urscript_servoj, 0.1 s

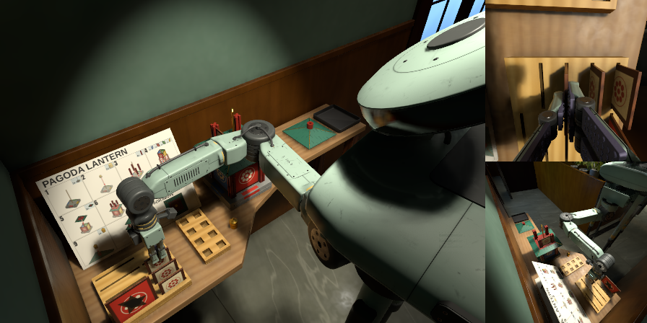R joints 22 92 -89 109 92 -91 2, 628 257 87, 0 0 -100, -100 9 0, 3. Torso joints 607. Base. Camera 56 422 889, 56 -50 -66, -69 -73 -4
servoj([0.3792, 1.5996, -1.5457, 1.8952, 1.6081, -1.5855, 0.0335])
rq_move(249)
set_torso([0.607])
set_base([0.000, 0.000, 0.0000])

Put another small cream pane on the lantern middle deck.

servoj([0.4029, 1.6397, -1.4876, 1.9104, 1.6644, -1.6273, 0.0306])
rq_move(255)
set_torso([0.609])
